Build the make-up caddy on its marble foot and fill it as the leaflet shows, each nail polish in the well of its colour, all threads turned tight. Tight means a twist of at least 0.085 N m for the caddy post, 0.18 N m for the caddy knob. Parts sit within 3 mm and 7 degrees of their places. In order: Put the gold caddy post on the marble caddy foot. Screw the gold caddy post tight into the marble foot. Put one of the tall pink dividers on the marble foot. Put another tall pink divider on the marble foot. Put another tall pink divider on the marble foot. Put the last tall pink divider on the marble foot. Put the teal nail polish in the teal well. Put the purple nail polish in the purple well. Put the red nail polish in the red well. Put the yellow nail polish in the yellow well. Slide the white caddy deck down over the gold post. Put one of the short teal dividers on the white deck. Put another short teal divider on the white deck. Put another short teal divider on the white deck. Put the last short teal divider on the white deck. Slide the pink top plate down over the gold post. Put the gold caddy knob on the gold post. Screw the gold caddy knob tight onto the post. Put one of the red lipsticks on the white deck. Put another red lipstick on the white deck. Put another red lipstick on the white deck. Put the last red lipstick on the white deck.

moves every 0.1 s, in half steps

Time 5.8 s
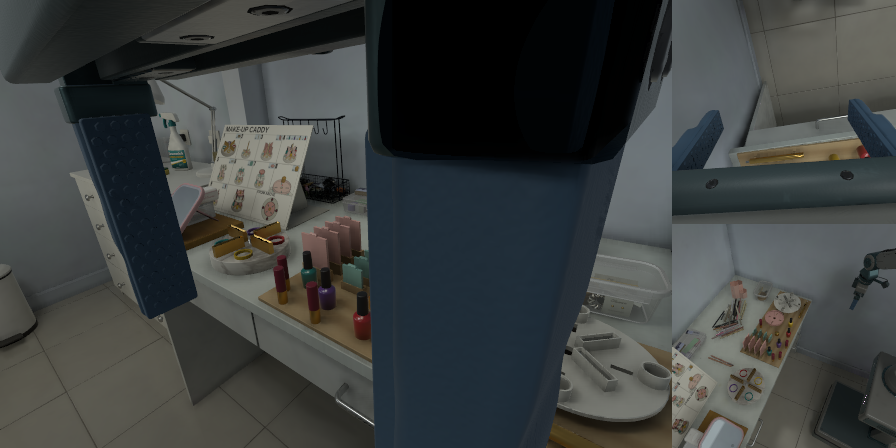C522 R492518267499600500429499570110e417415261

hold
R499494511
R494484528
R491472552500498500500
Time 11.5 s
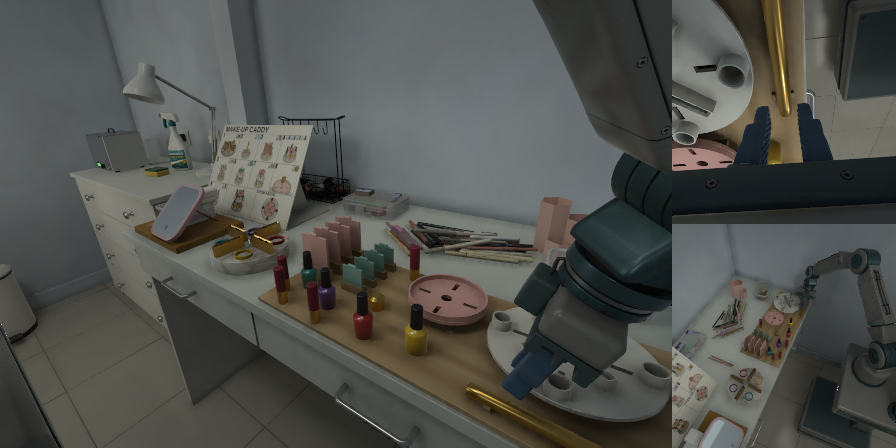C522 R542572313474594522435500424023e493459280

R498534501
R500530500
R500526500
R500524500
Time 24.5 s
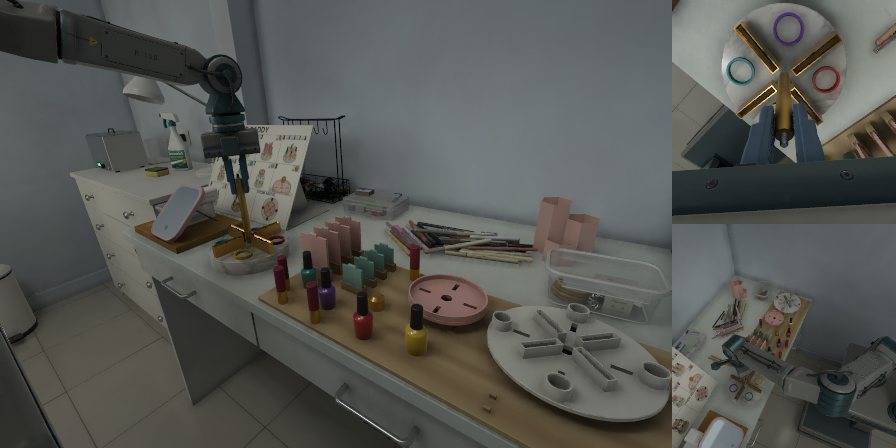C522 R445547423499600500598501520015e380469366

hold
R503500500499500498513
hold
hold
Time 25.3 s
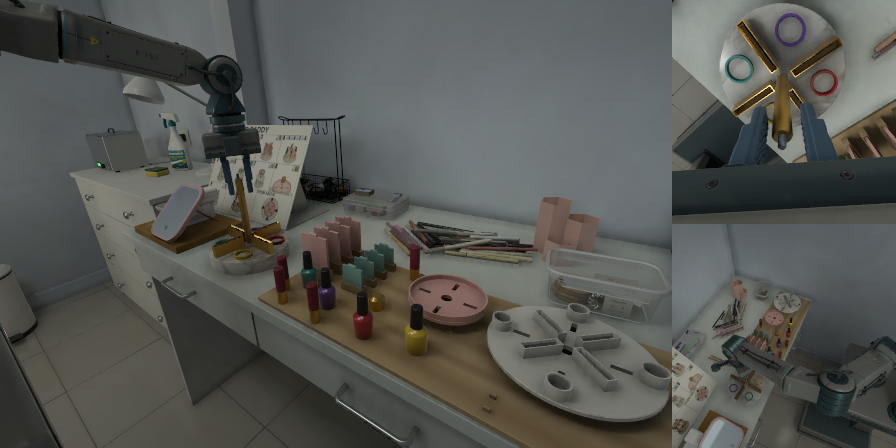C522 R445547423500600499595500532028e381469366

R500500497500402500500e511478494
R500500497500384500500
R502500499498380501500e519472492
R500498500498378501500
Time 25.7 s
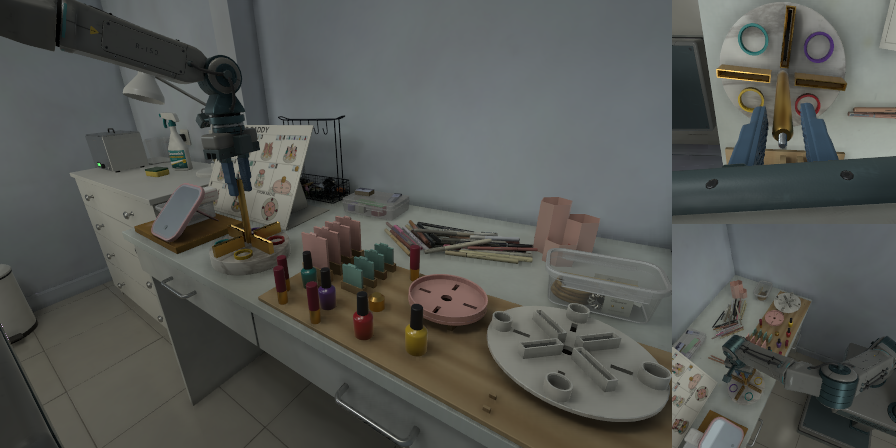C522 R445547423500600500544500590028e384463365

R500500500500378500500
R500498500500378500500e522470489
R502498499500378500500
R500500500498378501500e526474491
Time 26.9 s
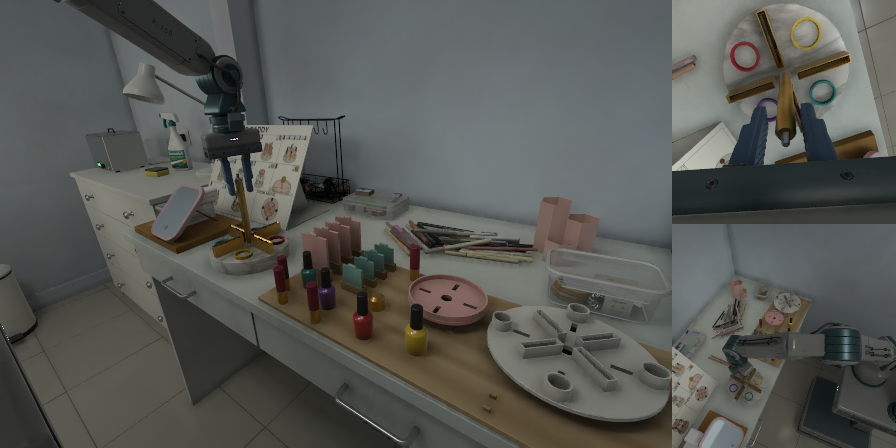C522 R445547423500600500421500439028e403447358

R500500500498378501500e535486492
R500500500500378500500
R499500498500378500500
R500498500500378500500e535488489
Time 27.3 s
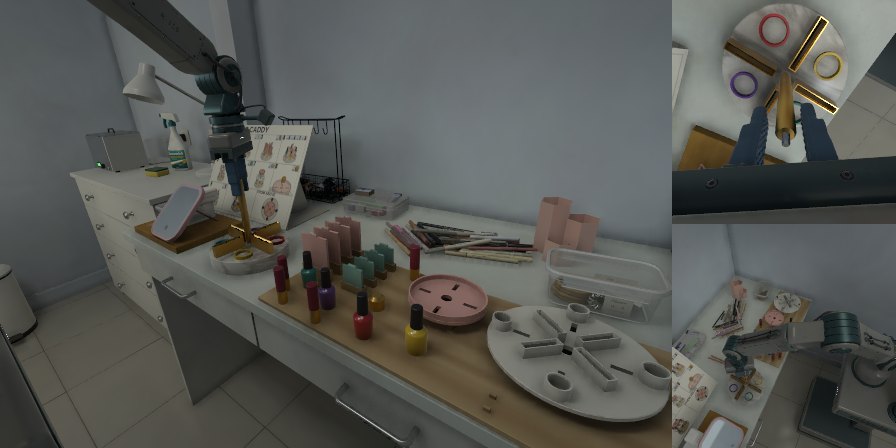C522 R445547423500600499499499400028e411444356

R501498502500378500500
R500500500500392500500
R500500500500416500500
R500500500500446500500
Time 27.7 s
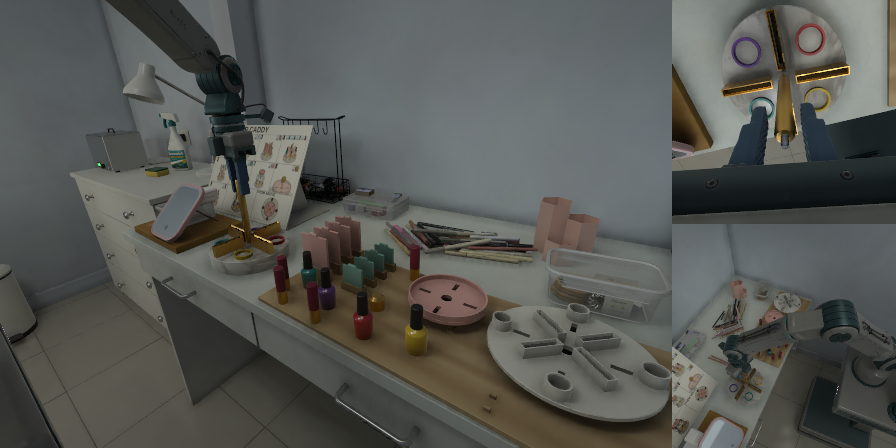C522 R445547423500600500569500428028e418442354

hold
hold
R500500497500500500500
hold
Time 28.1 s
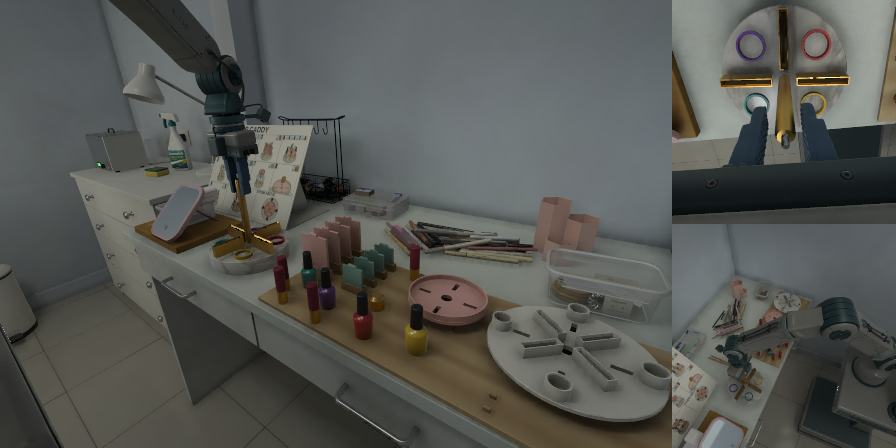C522 R445547423500600500576500436028e419442354

R500500500
R500500500500500500472
R500500500
hold
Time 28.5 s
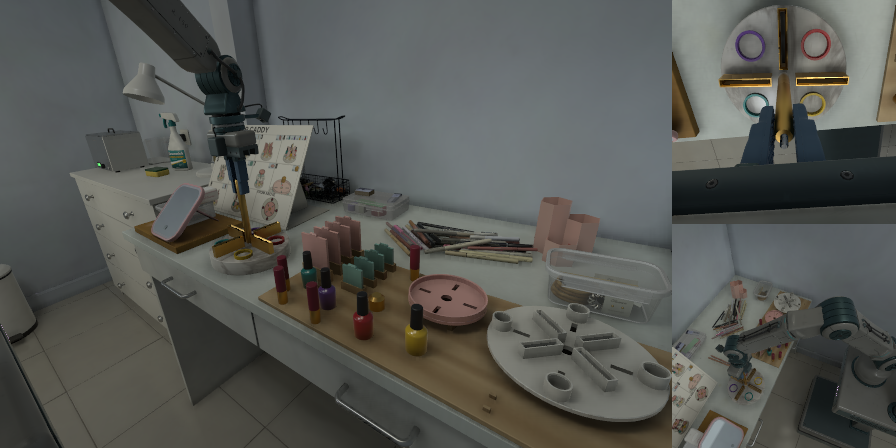C522 R445547423500600500577500436015e419442353

hold
R500500500500514500500e490502503
R500500500500538500500
R500500500500568500500
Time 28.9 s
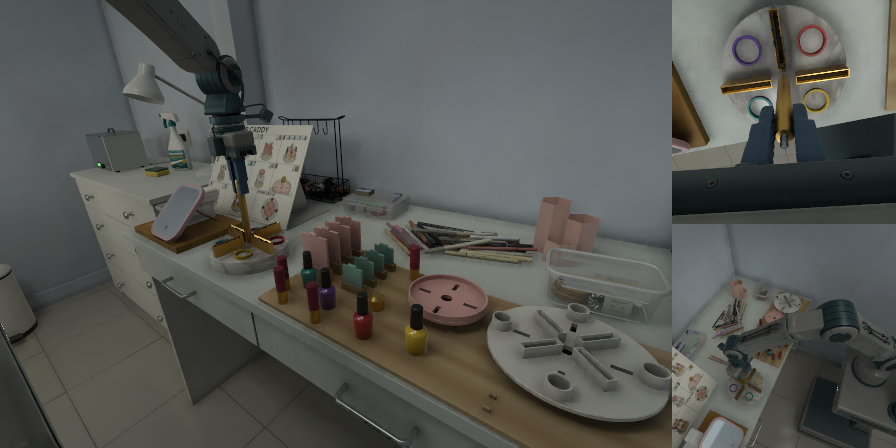C522 R445547423500600500563500423015e417442354

R500500500500598500500
R498500501500616500500e460510512
R498500501500620500500
R498500501500620500500
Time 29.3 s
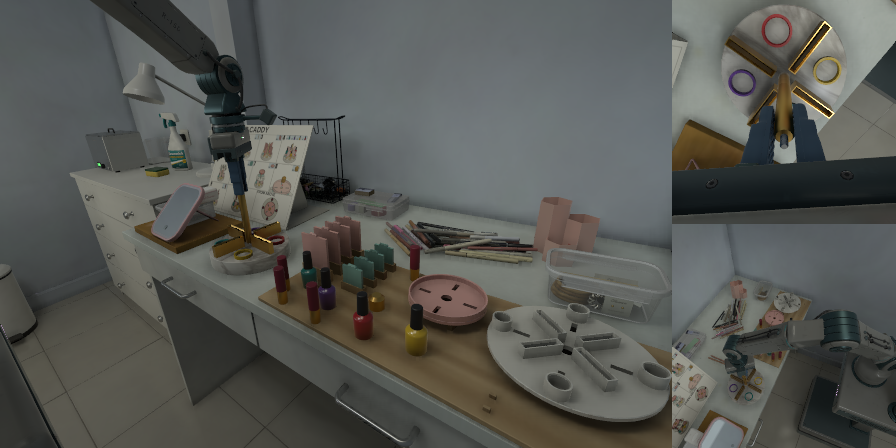C522 R445547423500600499496499400015e411444356

R498500501502622499500e459516510
R500500503502622499500
R500500503502622499500
R500500503502622499500e460520512
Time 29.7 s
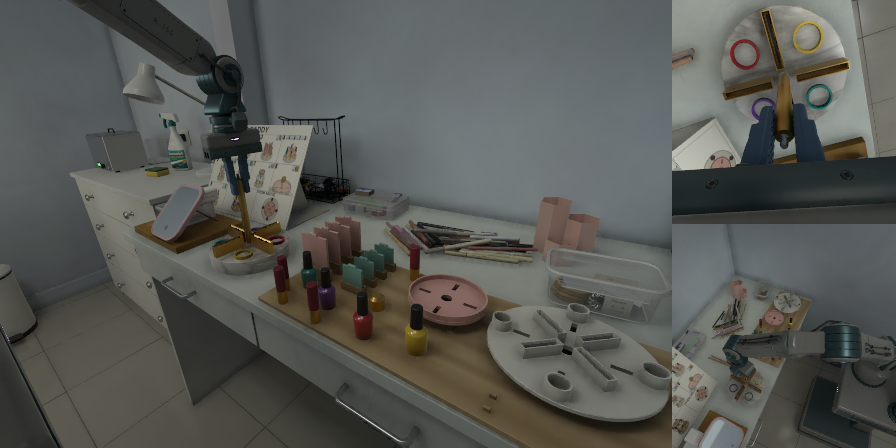C522 R445547423500600499413499450015e403447358

R500500503502622499500
R501500504502622499500
R501500504502622499500e462526513
R501500504502622499500
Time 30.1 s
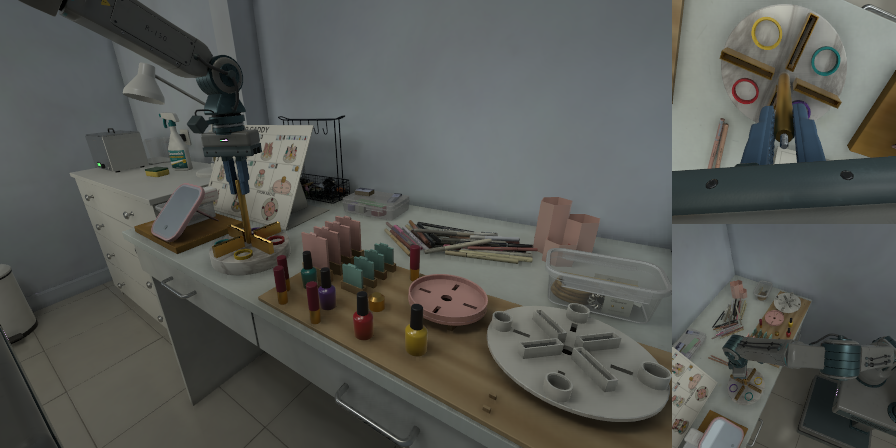C522 R445547423499600499407500536015e395451360

R503500503500622497500
R503500503500622497500e466532512
R503500503502622499500
R503500503500622497500e469534513
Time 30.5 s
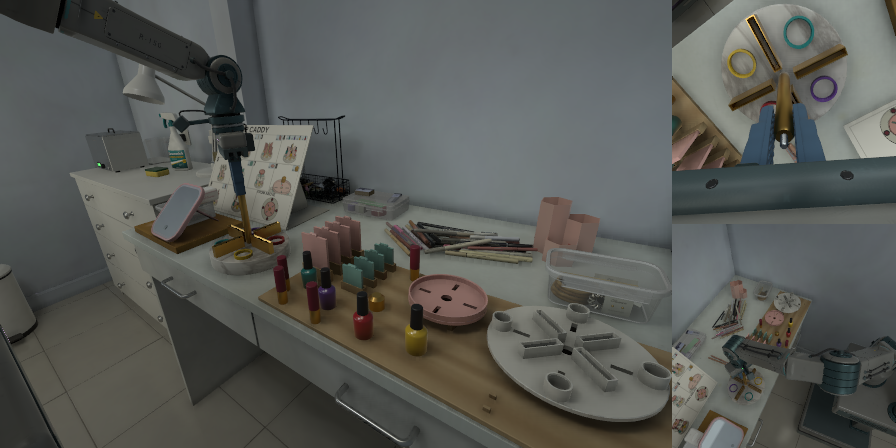C522 R445547423499600500470500595015e389457363

R504500502500622497500
R504500502502622499500e475532510
R504500502502622499500
R503500500500622497500
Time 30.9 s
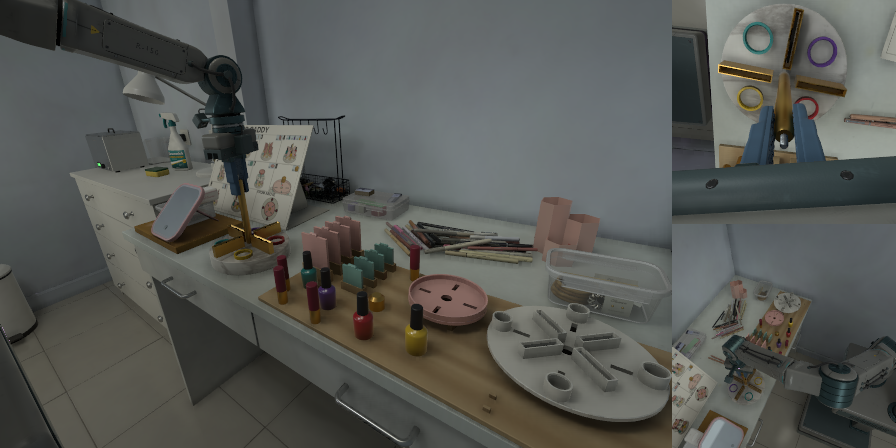C522 R445547423499600500556501583015e384464365

R503500500500622497500e479534509
R503500500502608499500
R503500500502586499500
R503500500500554497500
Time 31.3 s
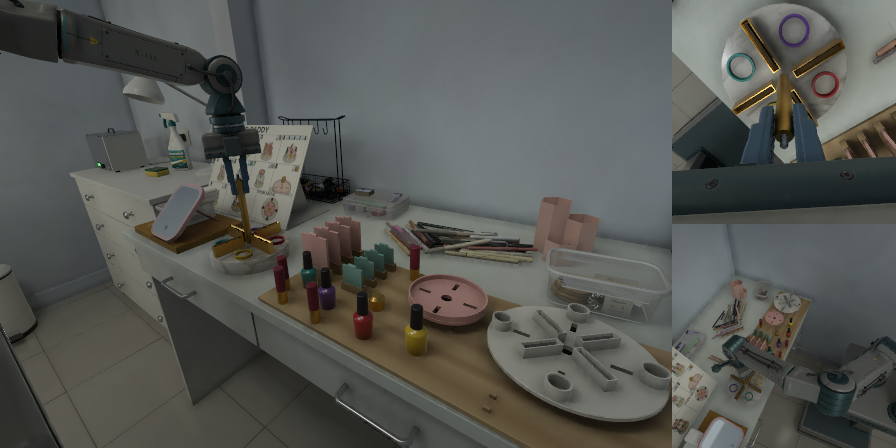C522 R445547423499600500595501531015e381469366

R503500500500524497500e493512504
hold
hold
hold
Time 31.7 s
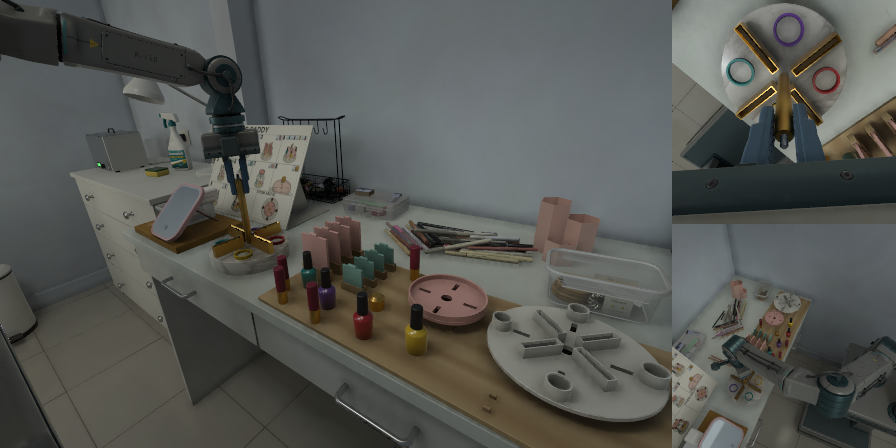C522 R445547423500600500598500520015e380470367

R502500499500500500513
hold
hold
hold
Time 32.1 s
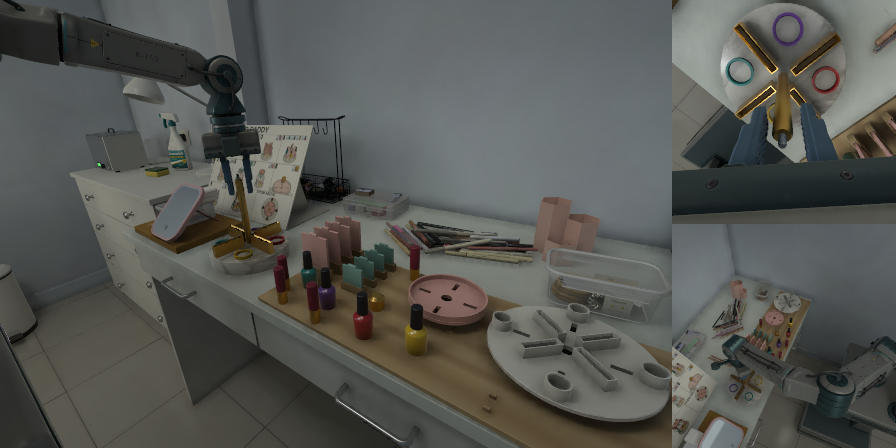C522 R445547423499600500598501520028e380470367

R500500500502486499500
R502500499500462500500
R502500499500432500500
R500500500499404498500e511480494
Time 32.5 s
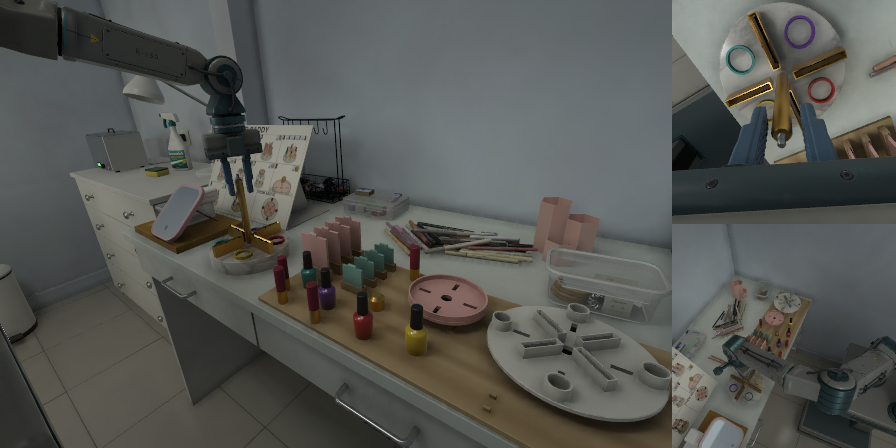C522 R445548423500600500584500554028e381468366

R499500498499386498500
R500500500498378501500e518474493
R503498500498378501500
R500500500498378501500e522472492
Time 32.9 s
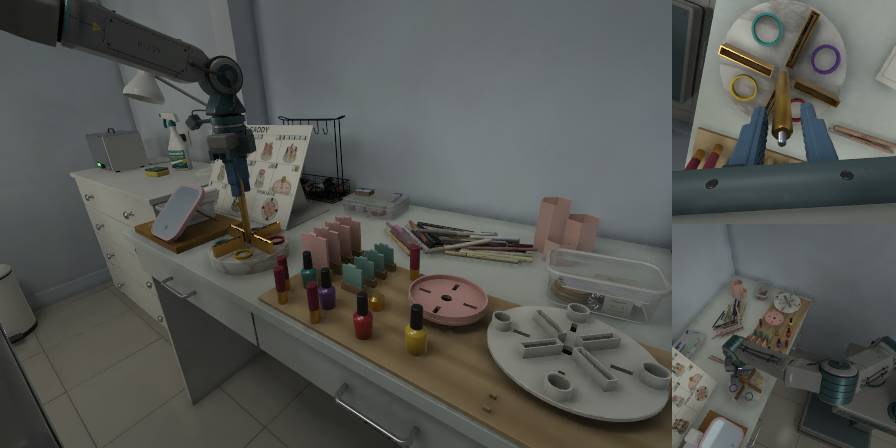C522 R445548423500600499523501597028e385462365

R499498498500378500500
R502498499500378500500e525472490
R500500500498378501500
R500500500498378501500
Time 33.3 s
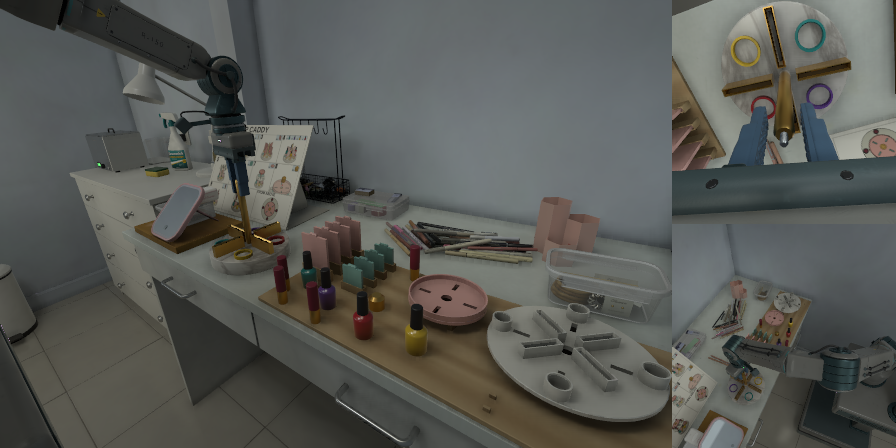C522 R445548423500600499430500571028e390456362

R500498500500378500500e528472490
R502498499500378500500
R500500500500378500500
R501500502500378500500e532480489
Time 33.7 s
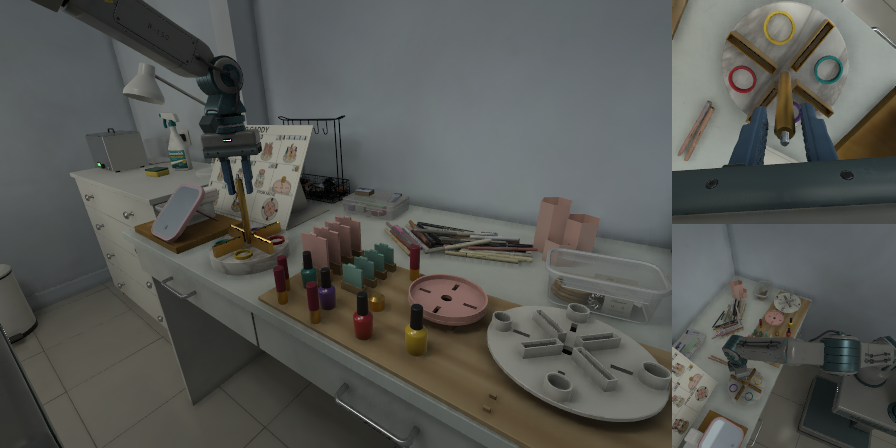C522 R445547423500600500401500490028e398450360

R500500500500378500500
R497500500499378498500
R500498500499380498500e534482490
R502500499500380500500
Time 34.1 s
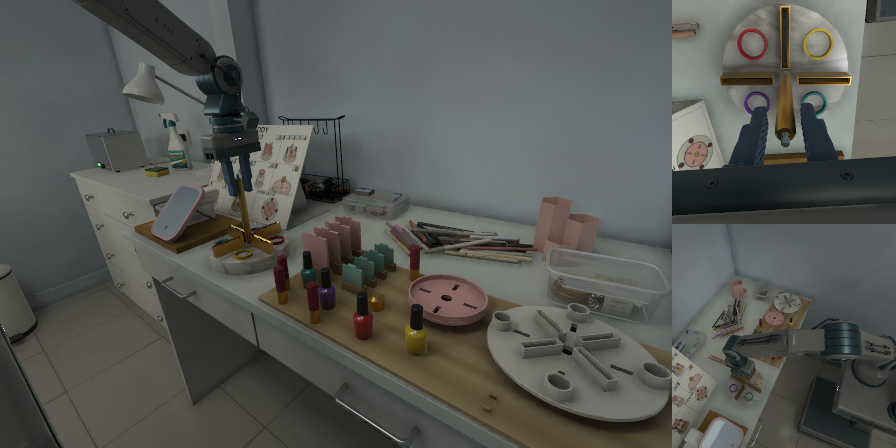C522 R445547423500600500437500423028e405446358

R500500500498378501500e534486490
R500500500498378501500
R498500501500378500500
R500498500500378500500e535488489
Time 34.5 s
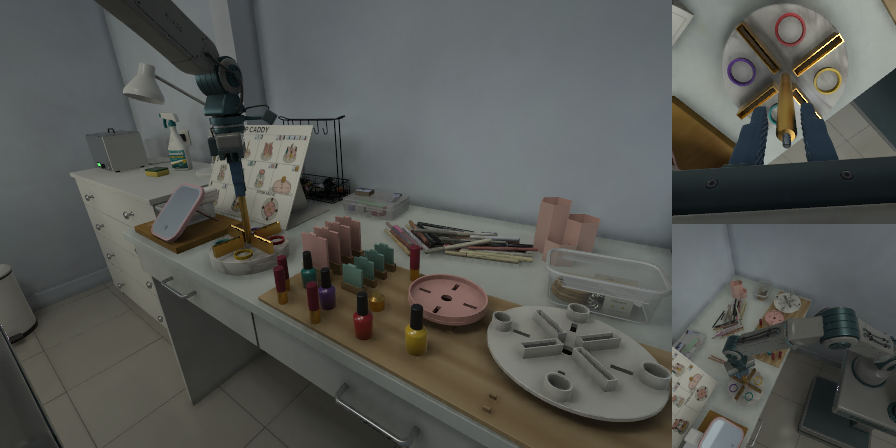C522 R445548423500600500532500405028e413443356

R502498499500392500500
R500500500500416500500
R500500500500446500500
R499500498500476500500
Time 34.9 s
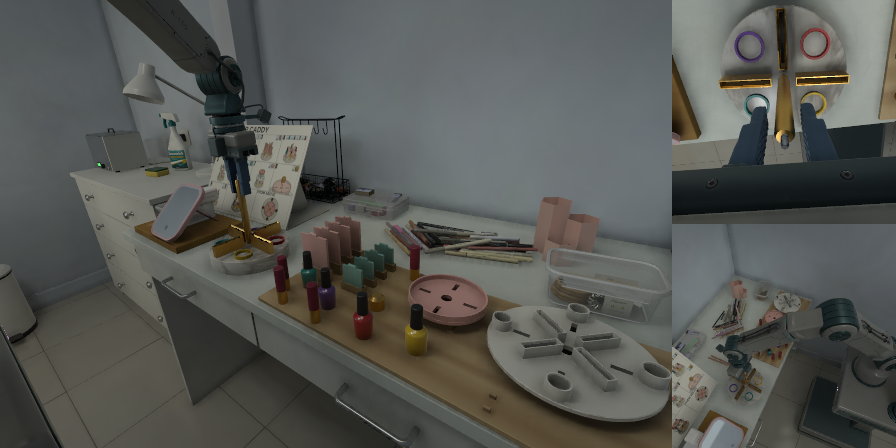C522 R445547423500600500576499435028e418442354

hold
hold
hold
R500500500500500500472
hold
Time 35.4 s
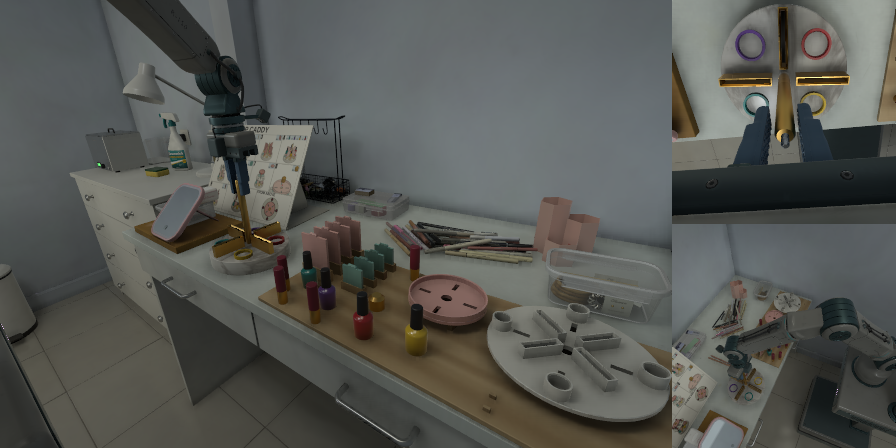C522 R445547423500600499577499436015e418442354

hold
hold
R500500500500514500500
R500500500500538500500
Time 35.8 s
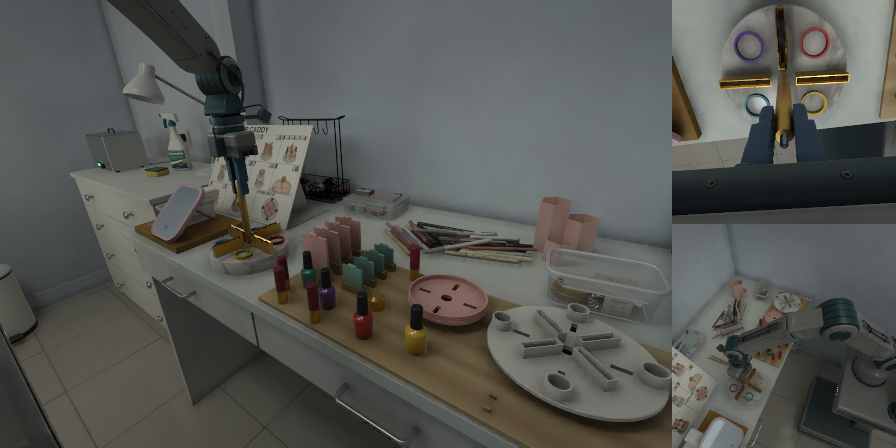C522 R445547423500600500572500430015e418442354

R500500500500568500500e475506508
R500500500500598500500
R500500500500616500500
R500500500500620500500e460512512
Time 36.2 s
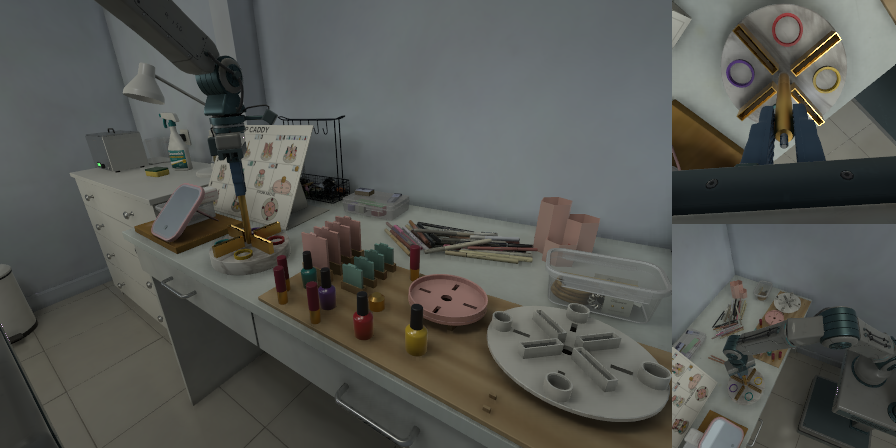C522 R445548423500600499518499402015e413443356

R501500502502620499500
R500500503502622499500
R501500502502622499500e460518512
R501500502502622499500
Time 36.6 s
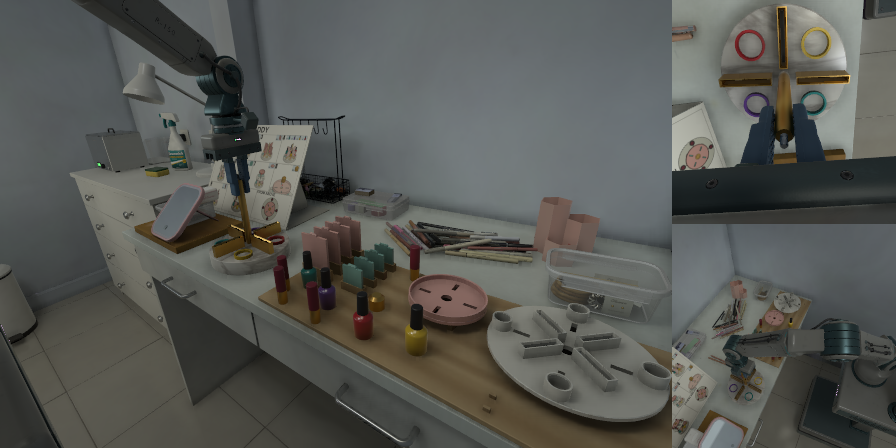C522 R445548423499600500427499432015e404446358

R501500502502622499500
R501500502502622499500e462524513
R501500502502622499500
R501500502500622497500
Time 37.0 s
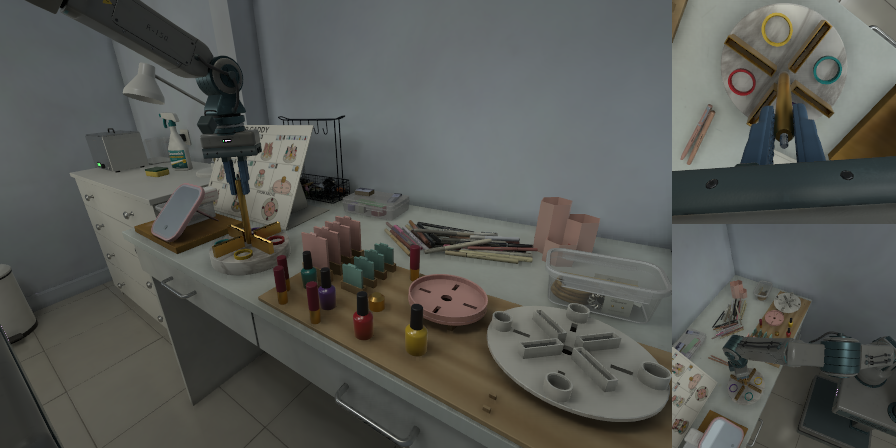C522 R445548423499600500401500515015e397450360

R501500502500622500500e466528512
R501500502502622499500
R501500502500622497500
R503500500500622500500e470532511
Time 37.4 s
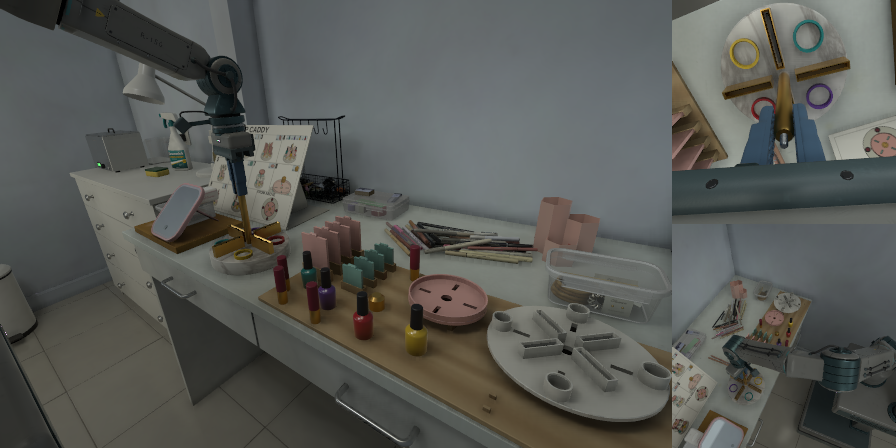C522 R445548423500600500441500580015e390456362

R503500500500622500500
R503500500500622497500
R503500500500622497500e475532510
R503500500502622499500
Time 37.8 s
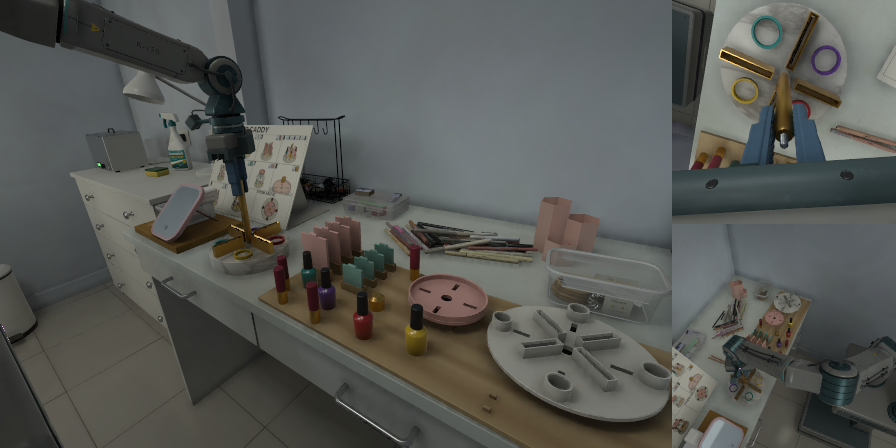C522 R445548423500600500526500597015e385462364

R503500500502622499500e478534511
R503500500502622499500
R503500500500608497500
R503500500500584497500e487522506
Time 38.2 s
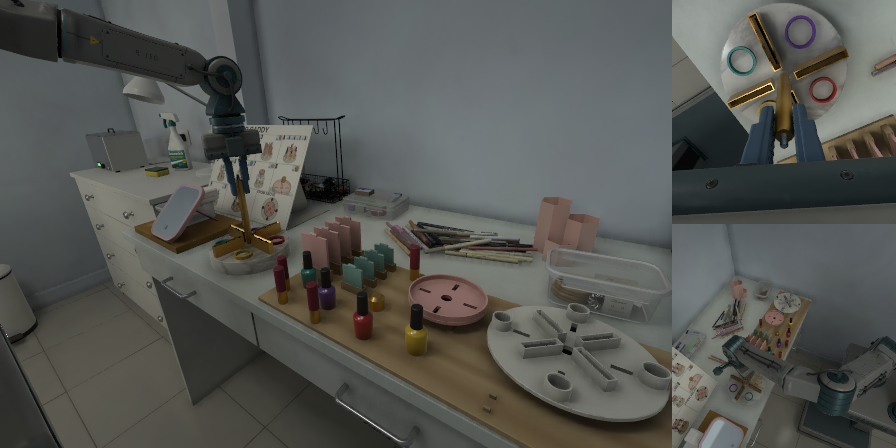C522 R445548423500600500590501544015e381468366

R502500499502554499500
R502500499502524499500
hold
hold
R503500500499500498500
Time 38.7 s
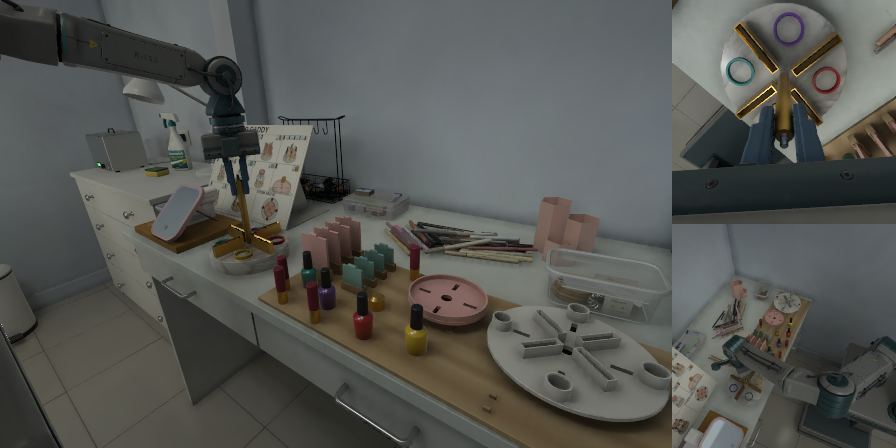C522 R445548423500600500598501521015e380470367

hold
R502500499502500499513
hold
hold
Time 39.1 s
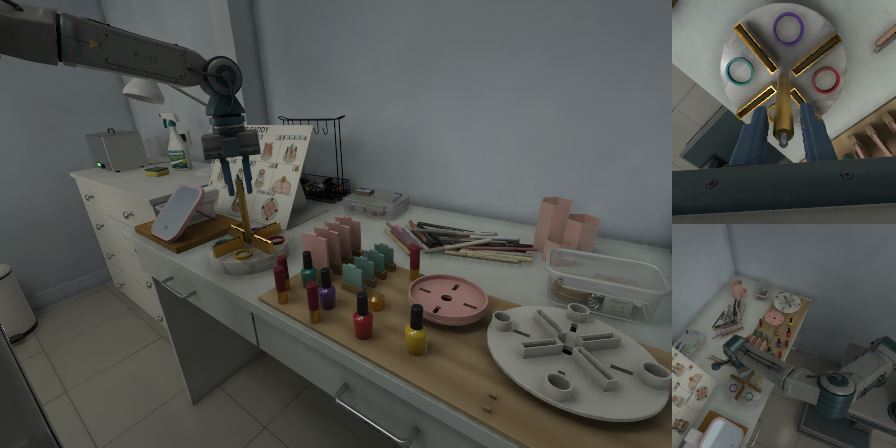C522 R445548423500600500598500521027e380470367

hold
R500500500499488498500
R500500500500464500500
R500500500498432501500e509488498
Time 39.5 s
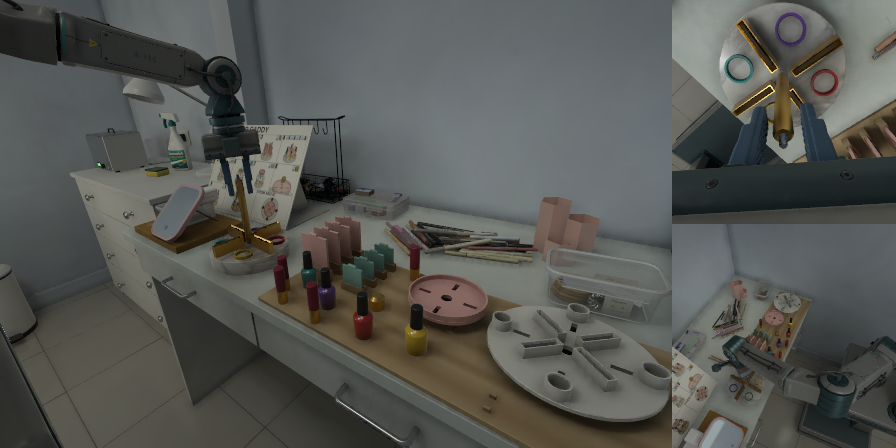C522 R445548423500600500595500532028e380469366

R502500499498402501500
R500500500500384500500e515474493
R500498500500378500500
R499500498499378498500
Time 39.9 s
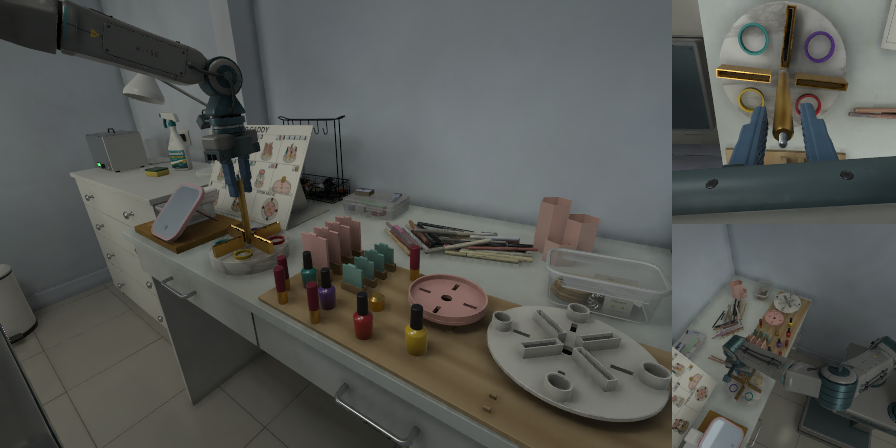C522 R445548423500600500554500584028e384464365

R500500500498378501500e521472491
R500498500498378501500
R502498499500378500500
R502498499500378500500e525472490
